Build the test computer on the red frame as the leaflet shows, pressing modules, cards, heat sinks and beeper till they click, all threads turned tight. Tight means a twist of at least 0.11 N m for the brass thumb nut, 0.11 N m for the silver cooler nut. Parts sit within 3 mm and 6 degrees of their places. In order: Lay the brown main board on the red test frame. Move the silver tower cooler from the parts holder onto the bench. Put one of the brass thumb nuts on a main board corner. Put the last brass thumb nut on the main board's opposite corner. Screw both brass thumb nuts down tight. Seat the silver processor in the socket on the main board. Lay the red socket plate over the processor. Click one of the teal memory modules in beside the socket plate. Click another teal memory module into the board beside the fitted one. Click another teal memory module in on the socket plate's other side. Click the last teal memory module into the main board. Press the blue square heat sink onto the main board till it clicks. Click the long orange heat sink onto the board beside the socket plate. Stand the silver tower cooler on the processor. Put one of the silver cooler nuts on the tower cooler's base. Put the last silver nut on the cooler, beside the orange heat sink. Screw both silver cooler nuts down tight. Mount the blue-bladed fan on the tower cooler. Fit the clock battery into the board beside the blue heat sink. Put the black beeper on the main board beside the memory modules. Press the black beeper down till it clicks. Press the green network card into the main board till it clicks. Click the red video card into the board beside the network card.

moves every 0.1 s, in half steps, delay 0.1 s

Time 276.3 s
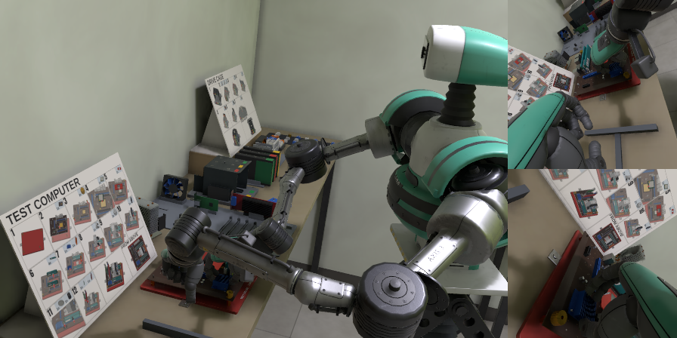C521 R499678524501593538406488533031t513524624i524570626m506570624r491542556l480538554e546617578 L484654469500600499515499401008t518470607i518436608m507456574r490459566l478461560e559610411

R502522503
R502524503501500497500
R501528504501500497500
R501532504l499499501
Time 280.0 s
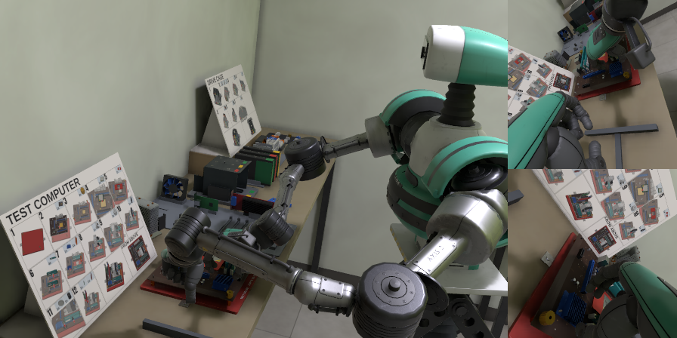C521 R499673525502593538406488533044t515517625i524577625m506576625r490540566l478539560e546616579 L483654469500600499515499401008t518470607i518436608m507456574r490459566l478461560e559611411

Rt500483501i496519501m499475480
Rt500476499i493523499m500469459
Rt500478497i494519496m500479460
Ri495510497m501493475
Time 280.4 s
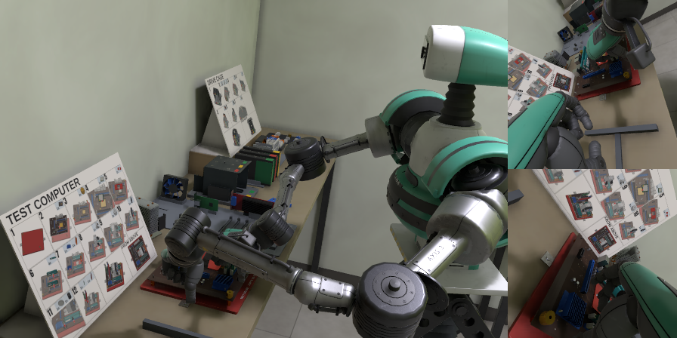C521 R499673525502593538406488533066t515491624i517602625m506543583r490540566l478539560e546616579 L483654469500600499515499401008t518470607i518436608m507456574r490459566l478461560e559611411

Rm501500489
Ri499503499m501500495
Rm500500496
Rm500500498
hold
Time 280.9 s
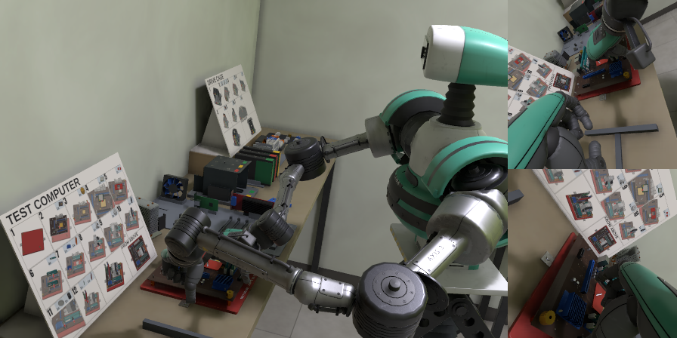C521 R499673525502593538406488533072t515488623i515605624m506544574r490540566l478539560e546616579 L483654469500600499515499401008t518470607i518436608m507456574r490459566l478461560e559611411

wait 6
R500480500t500508502i500498501
R499462506t500513502i500493502e492480510
R494454533498502501500t500516501i500489501e496474537
R489458566496504501500t500512500i500488501e503476565
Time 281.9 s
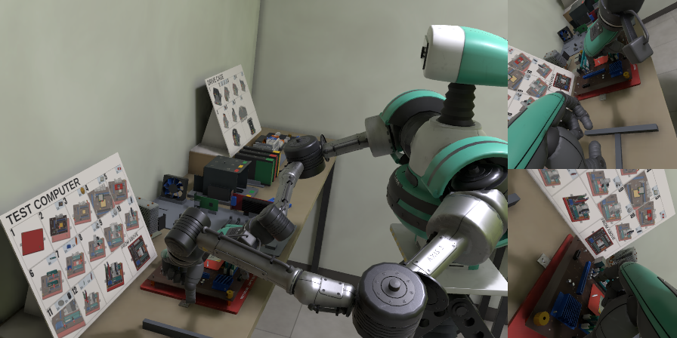C521 R499668526502593538406488533060t515498625i515600625m506544574r490540566l478539560e545613583 L483654469500600499515499401008t518470607i518436608m507456574r490459566l478461560e559611411

R484474598494504499500t500510500i500489500e518480590
R481494617494504499500t500505500i500490500e530484601
R480502623493506500500t500507500i500496500e540484601
R480504623493506500500t501517499i501487500m500500497r500500498l501501498e547484594
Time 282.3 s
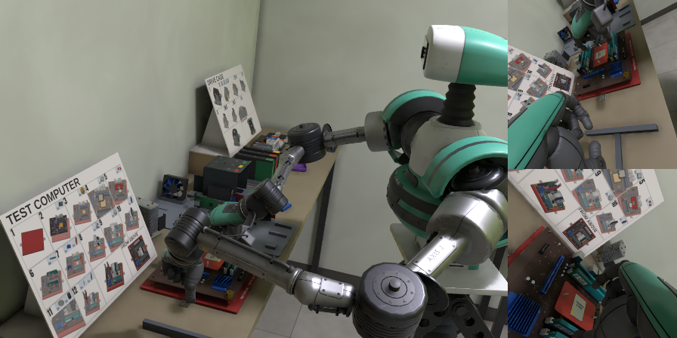C521 R494664551503594533408490537039t515510625i515585626m506544574r490540566l478539560e551609604 L483654469500600499515499401008t518470607i518436608m507456574r490459566l478461560e559611411

R480502623493506500500t500499500i500499500m499500500r500500501l501500500e553482588
R480504623493506500500t500495500m500500501r500500501e556480578
R480504623493506500500l500500501e557480570
R480502623493506500500e556478561
